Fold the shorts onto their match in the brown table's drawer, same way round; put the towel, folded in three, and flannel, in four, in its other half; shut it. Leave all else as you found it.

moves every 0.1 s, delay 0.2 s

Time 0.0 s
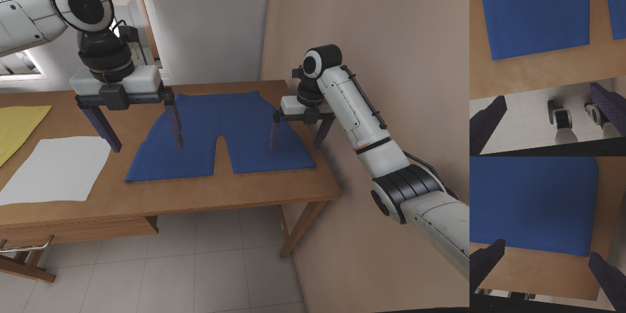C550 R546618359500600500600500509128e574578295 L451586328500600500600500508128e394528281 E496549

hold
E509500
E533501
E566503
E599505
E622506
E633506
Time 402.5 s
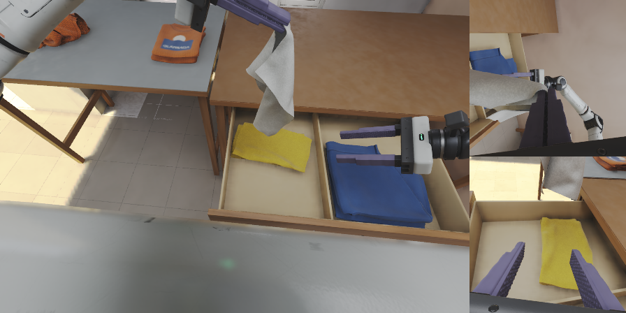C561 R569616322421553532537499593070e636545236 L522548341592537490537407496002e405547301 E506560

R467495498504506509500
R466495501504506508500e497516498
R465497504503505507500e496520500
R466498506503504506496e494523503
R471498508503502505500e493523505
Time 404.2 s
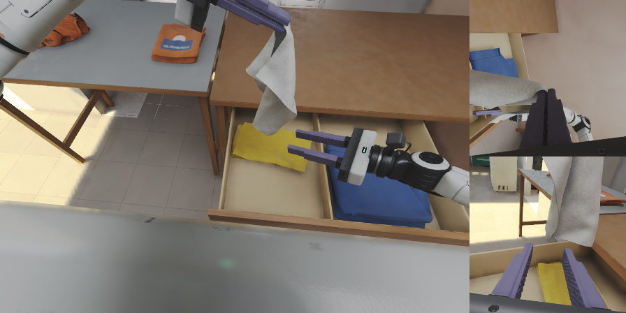C561 R538613326418531548550500586046e631561236 L522548341592537490537407496002e405547301 E506560

R487501509504500507500e488527500
R482501512505500509500e482537499
R479502513506500510500e477540500
R479501513506499509495e474538502
R482501511505499508500e474532503
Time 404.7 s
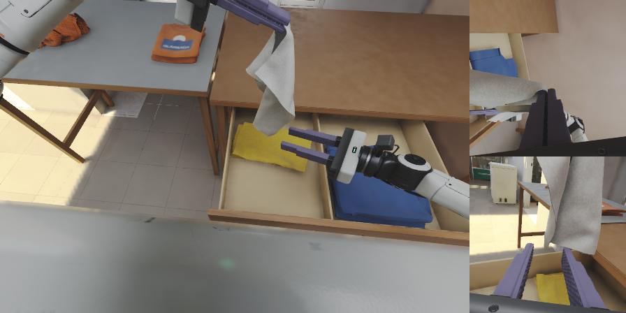C561 R532613330415519549550500587043e624576237 L522548341592537490537407496002e405547301 E506560

R485501509504499507500e477526503
R489501506502499505500e482519502
R494501504501499503500e488512501
R497500502
hold
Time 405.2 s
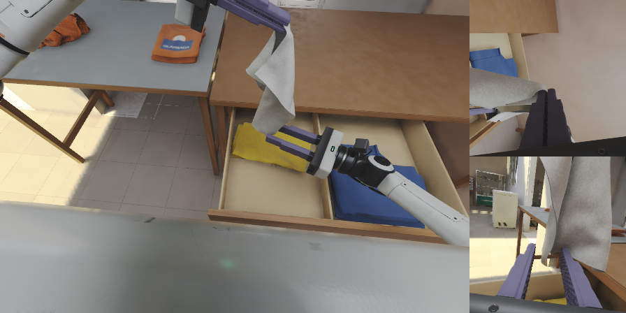C561 R524614335412504547547500588038e613588238 L522548341592537490537407496002e405547301 E506560

hold
R500500500500500500485
hold
hold
hold
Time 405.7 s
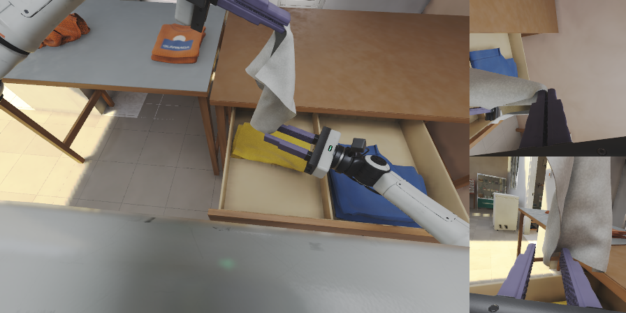C561 R523614335412503547547501588038e612589238 L522548341592537490537407496002e405547301 E506560

R500500500500500500490
R500500500500500500487
hold
hold
R500500500500500500495
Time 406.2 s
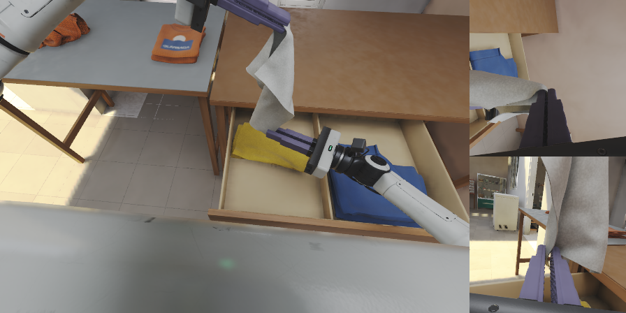C561 R523614335412503547547500588009e612589238 L522548341592537490537407496002e405547301 E506560

hold
hold
hold
hold
hold
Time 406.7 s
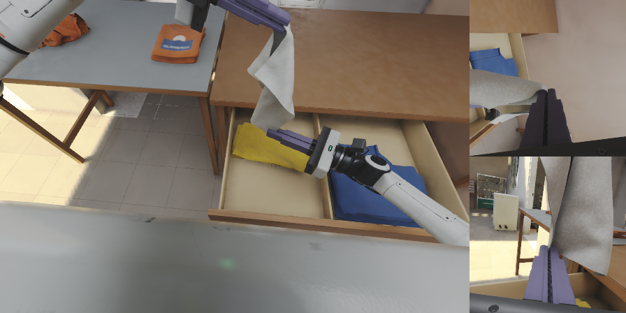C561 R523614335412503547547501588002e612589238 L522548341592537490537407496002e405547301 E506560

hold
hold
hold
hold
hold
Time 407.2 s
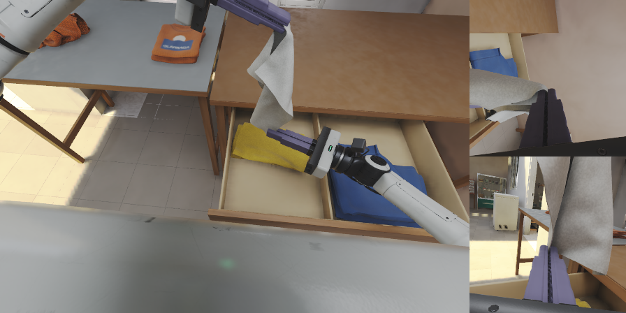C561 R523614335412503547547501588002e612589238 L522548341592537490537407496002e405547301 E506560

hold
hold
hold
hold
hold
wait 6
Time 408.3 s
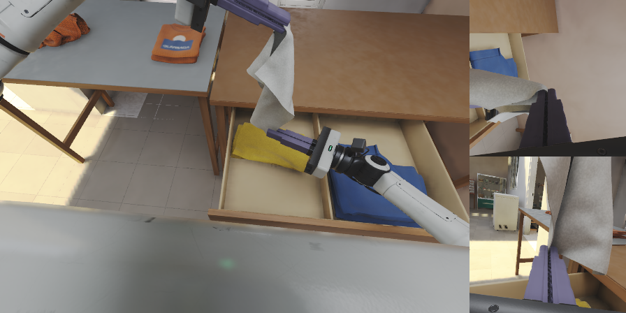C561 R523614335412503547547501588002e612589238 L522548341592537490537407496002e405547301 E506560

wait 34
R507498500499500497500e505496499 L498502501501500501500
R515496500498499495500e510491498 L495506502
R523495501496498492500e516483500 L492510504500500502500
R529493501495497489500e521474503 L489513505500500504500
R533491501494496487500 L488515506500500504500
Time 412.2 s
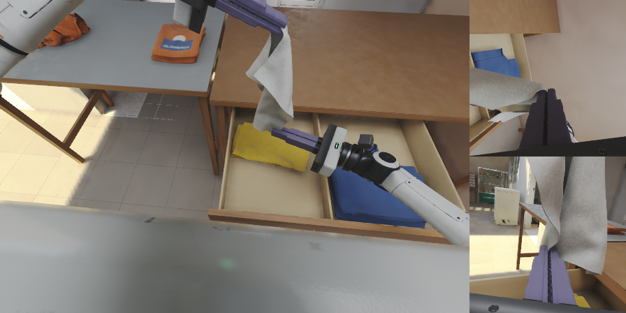C561 R529613335412511546546500589002e616585238 L520550342592539490539408496002e405547301 E506560

R533491502494496486500 L489517506501500504500
R531491503494496486500 L490519507501500505500
R528491503494496487500 L491519507501500505500
R525490503494496487500 L493519507501500505500
R522489504494496486500 L494521506500500504500
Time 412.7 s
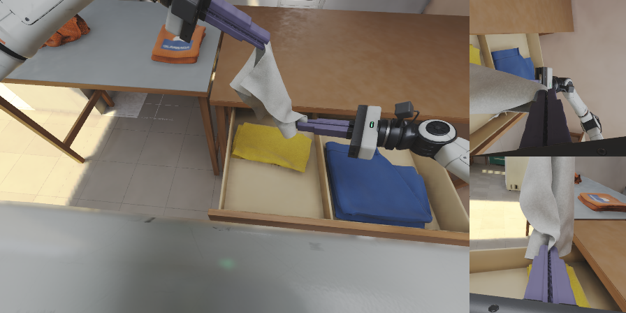C561 R546608336415537537540499592002e627567242 L514560345588547491546411495002e403548300 E506560

R520489506495496485500 L495522507500500505500
R518489506495497485500 L496523507501500505500
R517487507496497485500 L497525508501500505500
R516486507496497485500 L497527508501500506500e505502502
R515486508496497485500 L497528508501500506500e505500503
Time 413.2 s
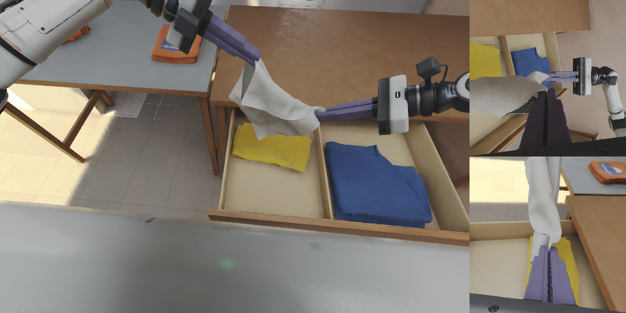C561 R557602339427562528533498594002e629557249 L512572349584554491554416494002e405550301 E506560

R515486509497497485500e495483521 L497527508501500505500e506501503
R514486509497497485500 L497528509501500505500
R512487509496497485500 L498528509501499506500
R510490509496497484500 L499527508500499506500
R509491510497497484500 L499526508500500506500
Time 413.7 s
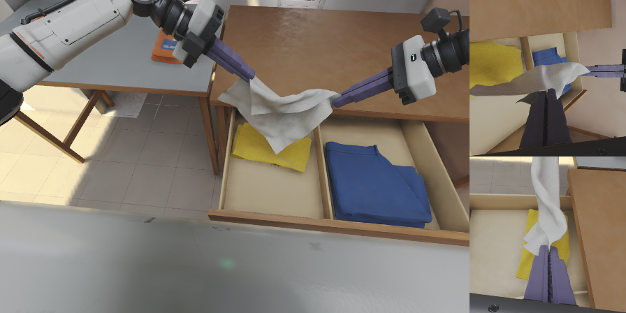C561 R565594344446582519527496596002e626549261 L510587354578562492562422493002e409552302 E506560

R507493510498497485500 L499524509501500505500
R506494510498498485500 L500522509501500504500
R505495510499498484500 L501520508501500503500
R504496510500497484500 L502520508501499503500
R504496511500497484500 L503520509501499503500
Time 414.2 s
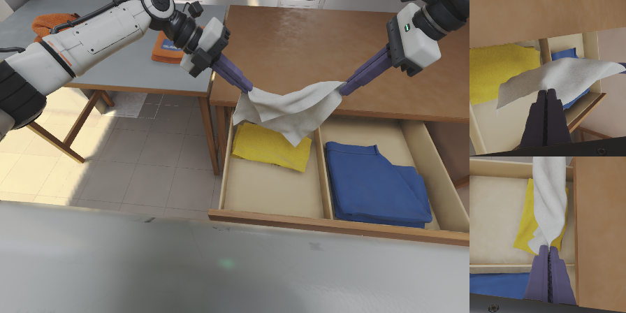C561 R568590349471595513521493598002e618542273 L510600358572569492568427492002e415554304 E506560

R503496511500498484500e484483517 L503519509500500503500
R502497511500498484500e483483517 L503518509500500503500e515500504
R502497511500498485500 L504516509501500503500
R500498509500498487500 L504513507501500503500
R499499508500498489500 L504511505500499503500
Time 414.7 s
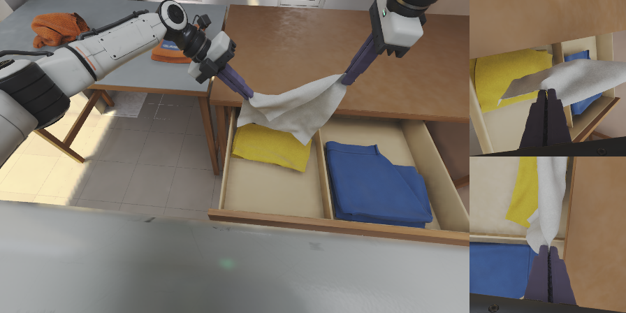C561 R570588355499599512513488598002e608535283 L512610363569572492572431492002e423555306 E506560

R499499506500498492500 L502508504
R500499504501499495500 L501505503501500501500
R500500501
hold
hold
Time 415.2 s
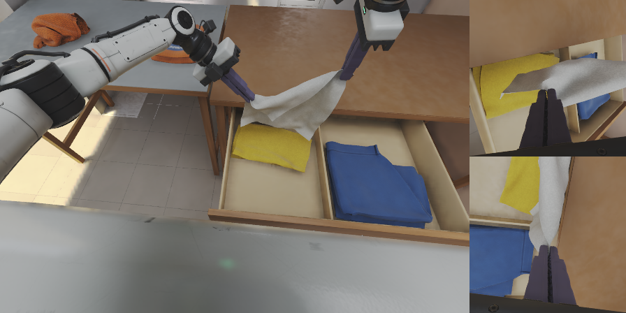C561 R570588358512598513510486598002e602533287 L513614365567574493574433491002e427556306 E506560

hold
hold
hold
hold
hold
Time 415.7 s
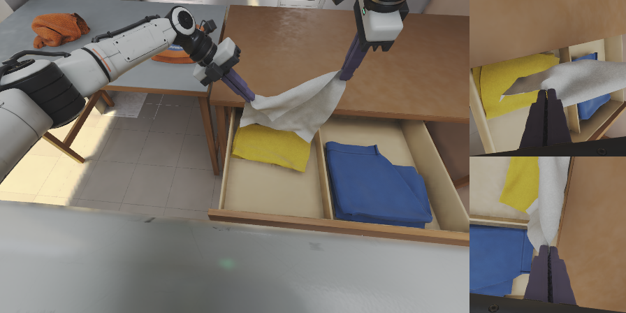C561 R570588358512598513510486598002e603533287 L513614364567574493574433491002e427556306 E506560

hold
hold
hold
hold
hold
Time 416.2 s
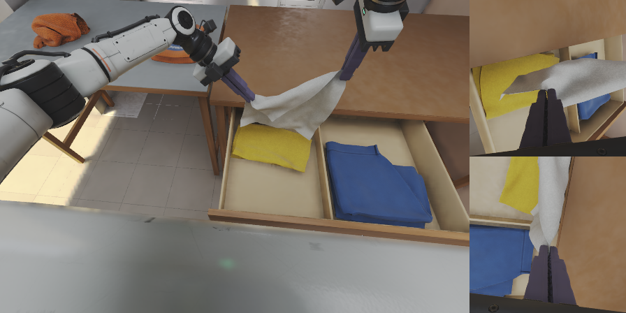C561 R570588358512598513510486598002e603533287 L513614364567574493574433491002e427556306 E506560

hold
hold
hold
hold
hold
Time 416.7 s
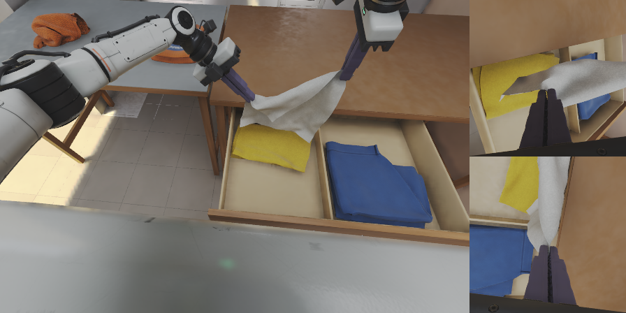C561 R570588358512598513510486598002e603533287 L513614364567574493574433491002e427556306 E506560

hold
hold
hold
hold
R500505500 L500505500500500501500
R499511499 L500511499500500502500
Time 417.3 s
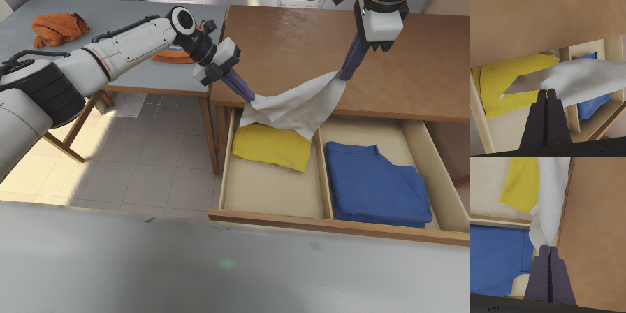C561 R570588358512598513510486598002e603533287 L513614364567574493574433491002e427556306 E506560

R499519497501500500500 L500519497500500503500
R499523496502499500500 L499523496500500504500
R499525493502499499500 L499524493500499504500
R499523491 L499523491500499504500
R499521488502500500500 L498521488
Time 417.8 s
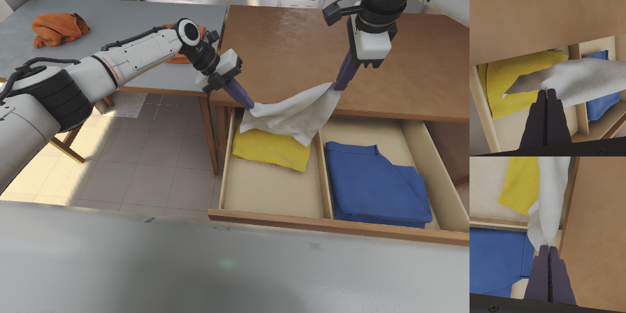C561 R569598356512598515508484598002e605538285 L513624362562578493577437492002e429559306 E506560

R498518485 L498519485500500502500
R498516480502500500500e514504488 L497517482
R497515477502500500500 L497516479500501501500e485504495
R497514474 L497516478500501501500
R497515473501499500500 L497514478500500502500
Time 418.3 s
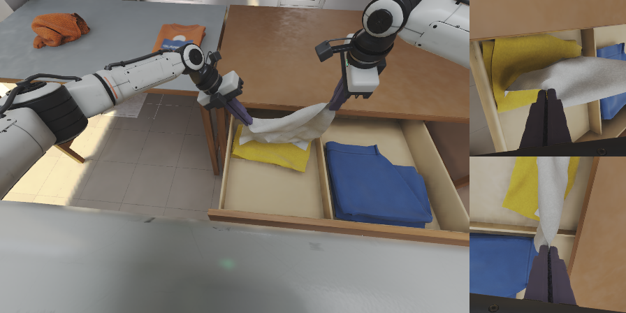C561 R568608347513597519509480598002e612542279 L512634354560580493580440492002e423563303 E506560

R497515472502499500500 L497514477
R497514473 L497512478500500501500
R497515474501500500500 L497511480500500501500
R497516476 L497511481
R498517476499500501500 L498510482500500501500
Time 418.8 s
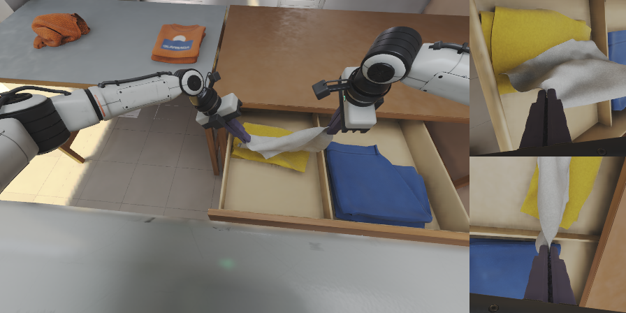C561 R567616332513597522508477597002e618546272 L510641342558582494581442491002e416566300 E506560

R498517476498500501500 L498509483
R497517475498500501500 L498509483500501501500
R497517476498501501500 L498508483
R497517476498501501500 L498507484500500501500e494498499
R498517476498500501500 L498507485500500502500e495498499
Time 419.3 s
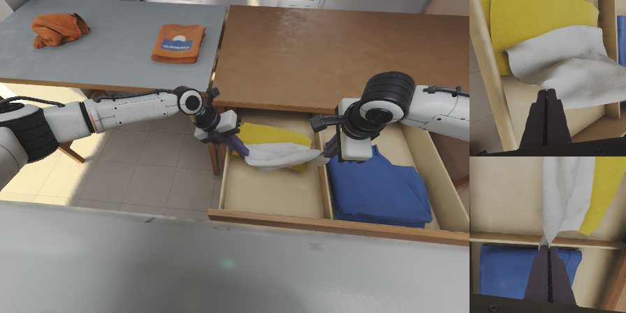C561 R565625319511597520509479597002e621550267 L509646332556582494582443491002e412568297 E506560

R498517477498500501500 L498506486e496501498
R497518478498500501500 L498506487e496502497
R497519479 L498506489
R498520480498500501500 L498505490500500501500
R498521480497500502500 L499504491
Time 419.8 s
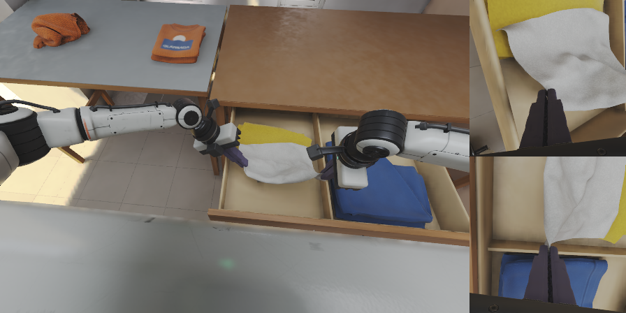C561 R564635307510598517509482598002e623554262 L508650325555583494583445491002e409568295 E506560

R498521481497500502500 L499504493
R498522482497500502500 L500504493
R498523483497500502500 L500503494
R498524484497500501500e499507498 L499503495
R499525485496500501500 L499502496
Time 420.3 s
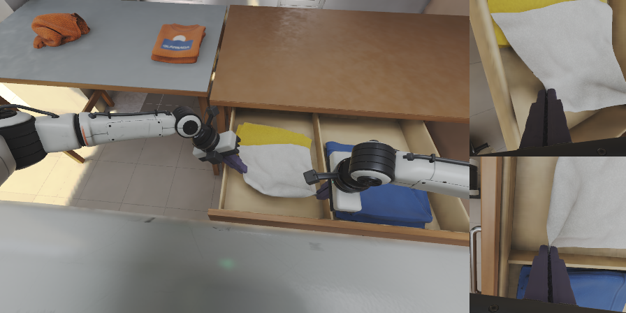C561 R563647297506599512510488599002e624559258 L508652321554584494583445491002e408569294 E506560

R498522488497500502500 L500501497
R499517490498500502500 L500501498
R499512493498500501500
R499508496
R500504498
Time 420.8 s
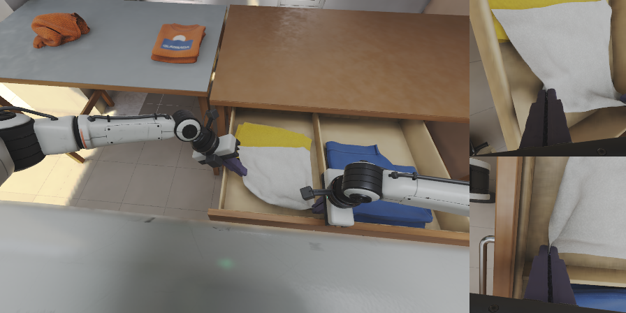C561 R562657290504600507510493599002e623562257 L508652320554584494583445491002e407569294 E506560

hold
hold
hold
R500500500500500500518
hold
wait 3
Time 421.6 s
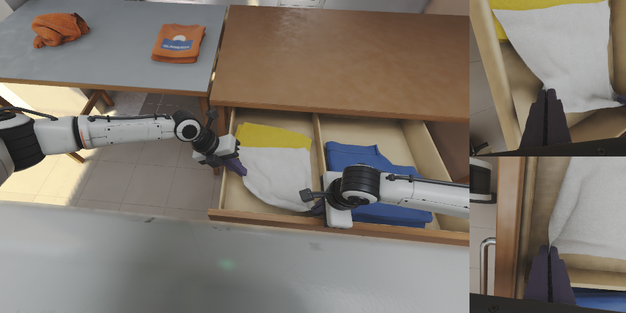C561 R562658290504600506510493599008e623562257 L508652320554584494583445491002e407569294 E506560

hold
R500498500500500500489
R500492500
R500485501499500501507
R500480504498501502500
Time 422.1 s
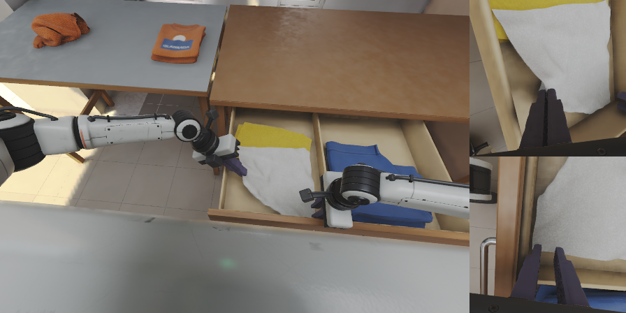C561 R562658290504600506510493599017e623562257 L508652320554584494583445491002e407569294 E506560

R500480510497501502525
R501488519497500502500
R501497529497500501506
R501501535498500501500
R500503537499500501503
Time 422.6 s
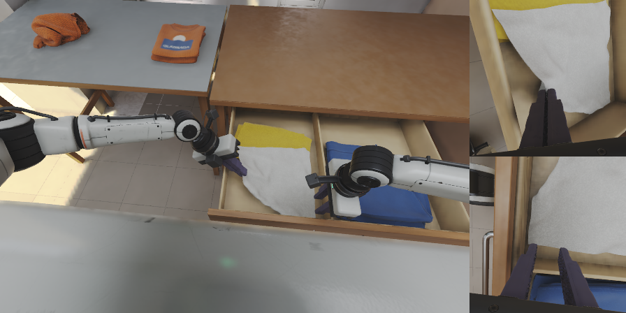C561 R563650296501600502511498599039e623558260 L508652320554584494583445491002e407569294 E506560

R500508534499500501500e487501518
R501513531
R501516526
R500516519
R500512513
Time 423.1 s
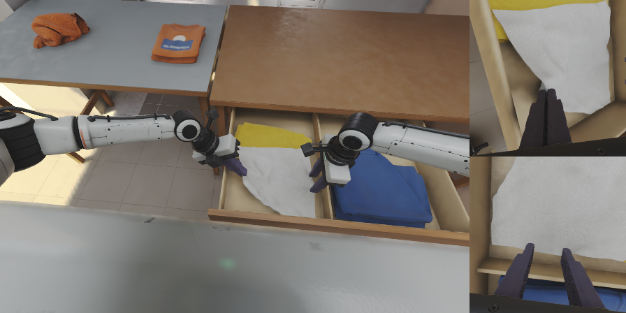C561 R563654314500600499511501599042e615561269 L508652320554584494583445491002e407569294 E506560

R500508508501500500503
hold
R501501501
hold
hold
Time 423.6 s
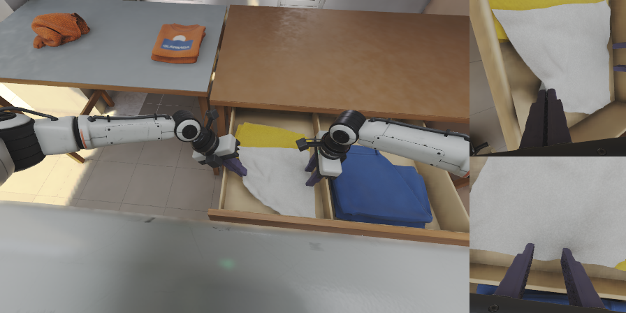C561 R563659319500600500511500599042e613563271 L508652320554584494583445491002e407569294 E506560

hold
hold
R499504500
R499508500
R499512500
R499514500
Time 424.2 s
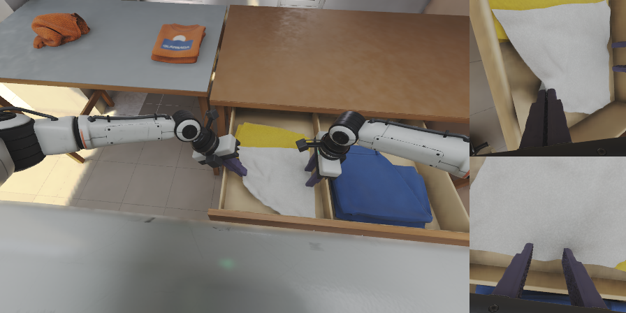C561 R563660319500600500511500599045e612563271 L508652320554584494583445491002e407569294 E506560

R499511500
R500507500
hold
R500501500500499499500
hold
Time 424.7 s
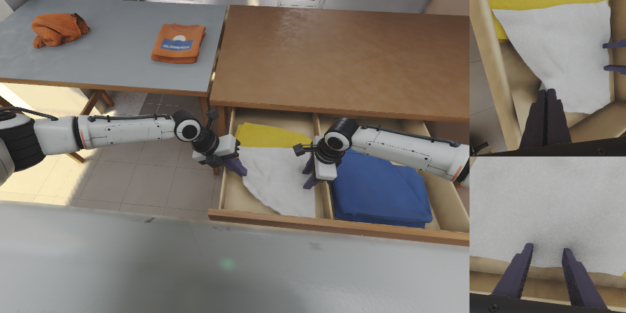C561 R562665319500600500511500599045e611566271 L508652320554584494583445491002e407569294 E506560

hold
hold
R500502500
R500505500
R500508500
R500508500
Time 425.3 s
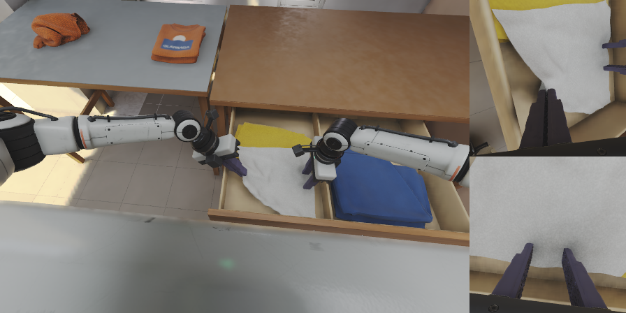C561 R562666319501600500510500599045e610566272 L508652320554584494583445491002e407569294 E506560

R500506500
R500504499
R500502499
hold
hold
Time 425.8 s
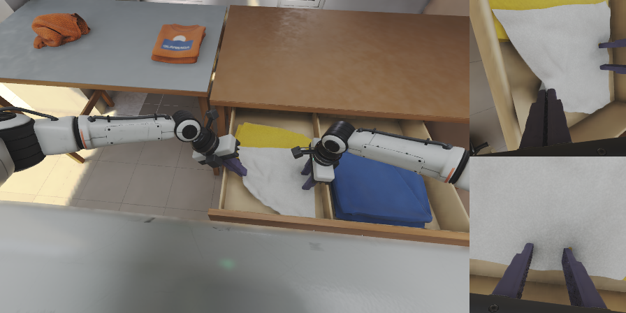C560 R562668320501600501510499599045e610567272 L508652320554584494583445491002e407569294 E506560

hold
hold
R500503499499500500494
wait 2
R500502499
R500502498499500500495
hold
R500503498499500500497
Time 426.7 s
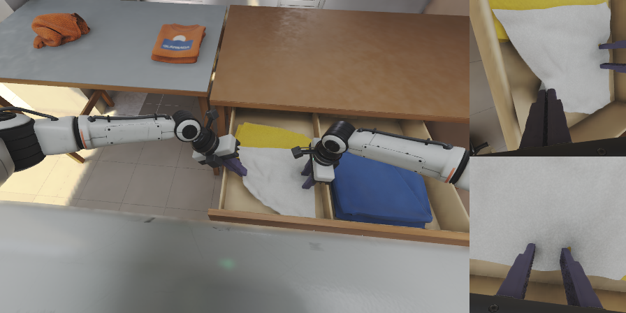C561 R562668320501600501510499599034e610567272 L508652320554584494583445491002e407569294 E506560

hold
R500503498499500500497
hold
R500503498499500500494
hold
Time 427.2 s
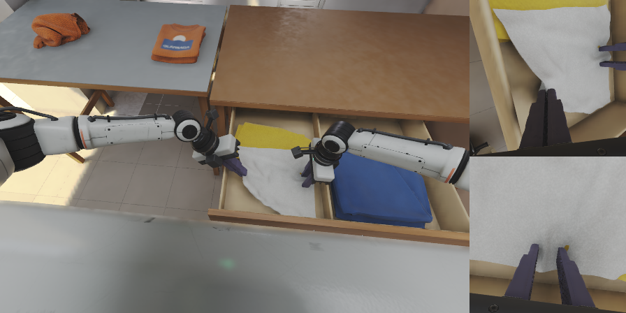C560 R562668320500600501510499599028e610567272 L508652320554584494583445491002e407569294 E506560

R501503498499500500495
hold
R500503498499500500497
hold
R501503497499500500497
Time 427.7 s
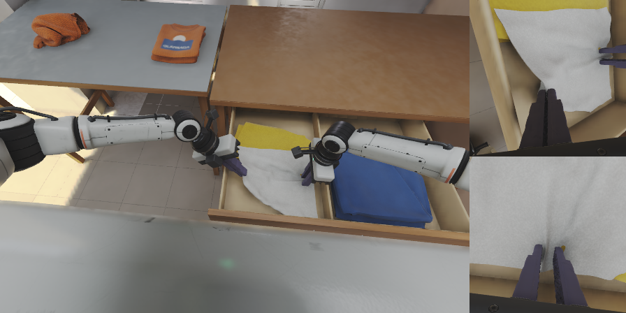C560 R562668320500600501510499599015e610567272 L508652320554584494583445491002e407569294 E506560

hold
R500503498499500500497
R500503498
R500503498499500500497
hold
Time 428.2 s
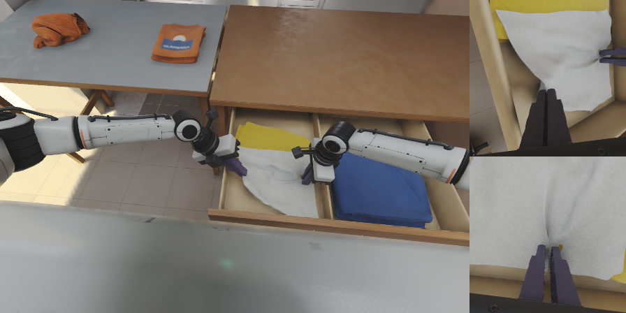C560 R562668320500600501510499599009e610567271 L508652320554584494583445491002e407569294 E506560

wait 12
R501503498
hold
hold
hold
hold
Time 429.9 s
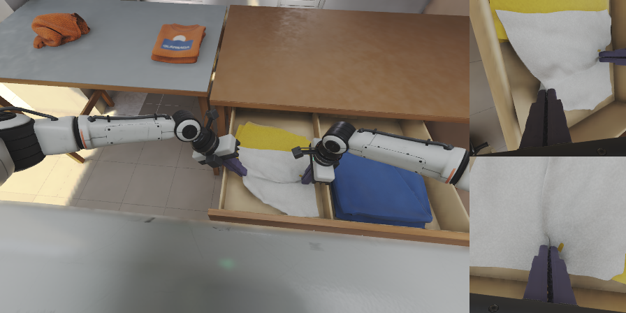C560 R562668320500600501510499599003e610567271 L508652320554584494583445491002e407569294 E506560

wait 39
R501499499 L500498500500499500500
R501493498 L500495500501499500500
R500485499 L499491501502499499500
R499478499 L499487500503498499500
R500475498499501499500 L499485499503498499500
R500474496 L498485498503498499500
R500474496 L498485498503498498500
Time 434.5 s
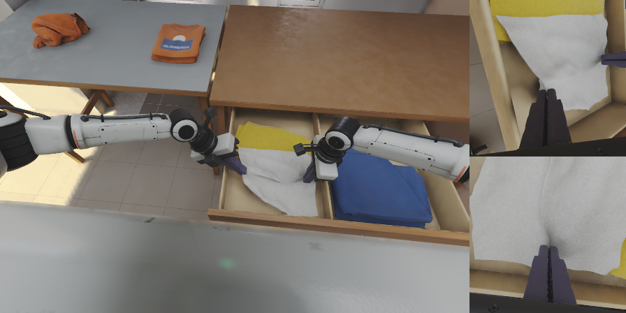C561 R562661319500600500510500599003e613563271 L507648320555583498583445491002e404567293 E506560

R500475495 L499484498503498498500
R499474495 L499482497503497498500e490491498
R499474495 L499481496503497498500
R499472494 L499479494503497498500
R499471491 L498478493504497498500
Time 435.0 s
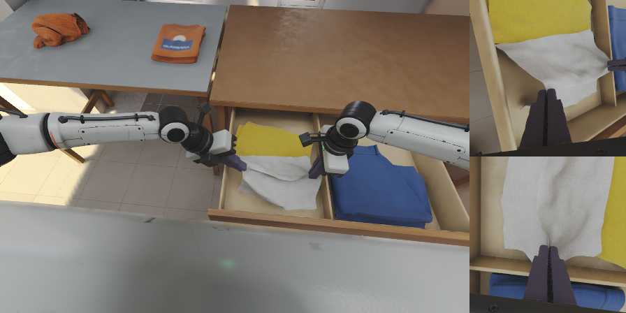C561 R562646316501600500511500599003e617558269 L506639318558581506581442492002e398563291 E506560

R499471490 L498477492504497498500
R499474488e507485497 L498478490503498498500
R499477487499500500500e507487496 L498481489503498498500
R499481486 L498484487504497498500
R498487485 L498489485504497499500
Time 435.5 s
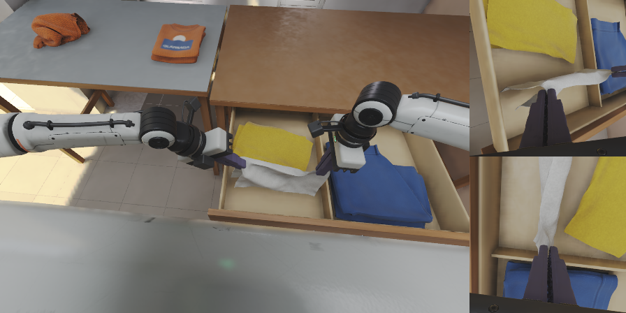C561 R562631311501600500511500599003e621551267 L505626314561578514580440492002e392561288 E506560

R498493483499500500500 L498493483503498500500
R498496479498500500500 L498497480502498501500
R497497477497500500500 L498498477502498501500
R497498478 L498498477502499501500
R497498481 L498499481502499501500
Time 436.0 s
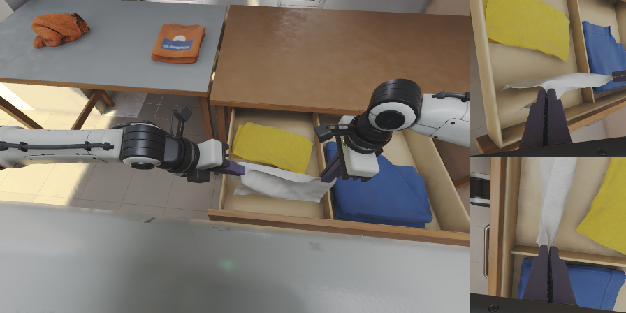C561 R561626301501600498511502599003e624549263 L504622304560577522580440492002e389564283 E506560

R499499486499500500500 L498500486
R499500491 L499500491
R499501495498500501500 L500500495500500501500
hold
R500500500500500500500
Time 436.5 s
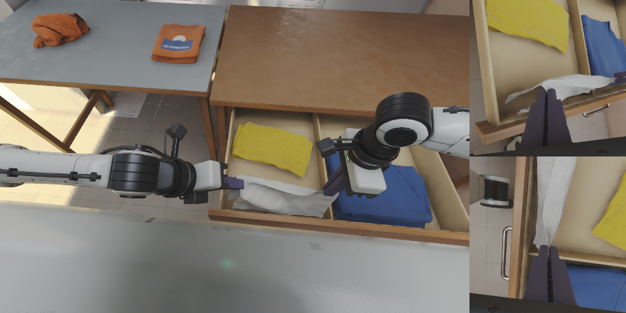C561 R560625294500600496511504599003e625550261 L503621297559577525580441492002e389567281 E506560

hold
hold
hold
hold
hold
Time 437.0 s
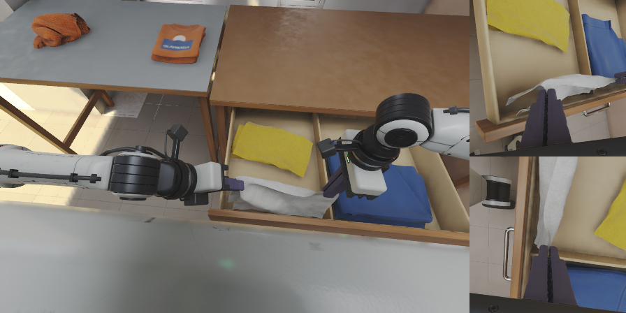C561 R560625293500600496511504599003e625550261 L504621296558577525581442492002e389567281 E506560

hold
hold
hold
hold
hold
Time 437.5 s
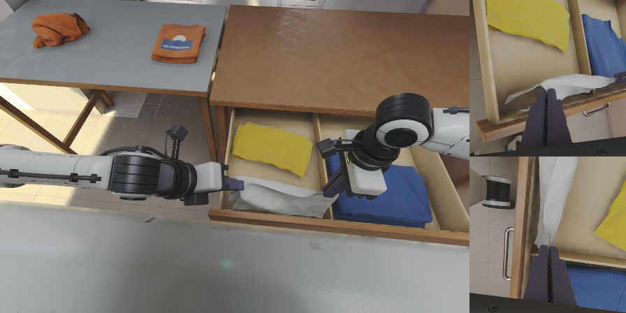C561 R560625293500600496511504599003e625550261 L504621296559577525581442492002e389567281 E506560

hold
hold
hold
hold
hold
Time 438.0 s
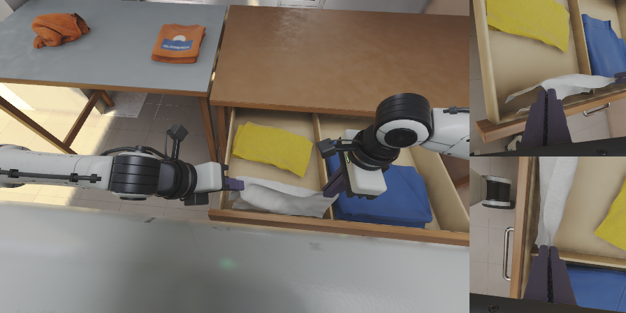C561 R560625293500600496511504599003e625550261 L504621296559577525581442492002e389567281 E506560

hold
hold
hold
hold
hold
hold
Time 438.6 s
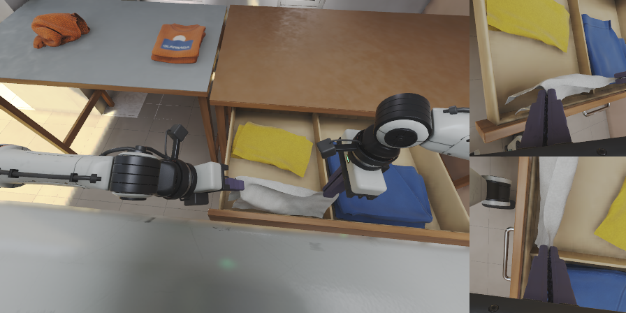C561 R560625293500600496511504599003e625550261 L504621296559577525581442492002e389567281 E506560

R501504500 L500505500e501498502
R502508500499500500500 L500509500500500501500e503501502
R503513499 L501514500499501503500
R504516500499500501500 L501519500499501504500
R504518500498500501500 L501520500499501504500
